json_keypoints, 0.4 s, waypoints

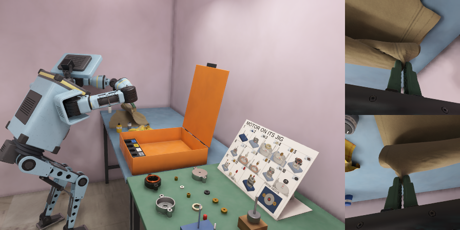R 586 -150 160, 51 -16 -85, 29 96 -1, 6. L 731 212 101, 44 -11 -89, 25 97 1, 6. Base. Camera -512 -1684 642, 68 68 -28, 71 -70 5
{"right": {"points": [524.9, -130.2, 262.0, 581.9, -161.9, 160.4, 589.3, -137.4, 160.2]}, "left": {"points": [678.8, 224.8, 207.9, 734.5, 224.5, 100.8, 727.9, 199.0, 100.6]}, "base": [0.0, 0.0, 0.000]}

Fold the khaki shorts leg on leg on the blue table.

{"right": {"points": [526.5, -131.2, 261.2, 582.9, -163.6, 159.5, 590.9, -137.6, 159.3]}, "left": {"points": [680.3, 223.9, 207.2, 735.8, 224.0, 100.0, 729.1, 198.2, 99.8]}, "base": [-32.5, 12.5, 0.000]}
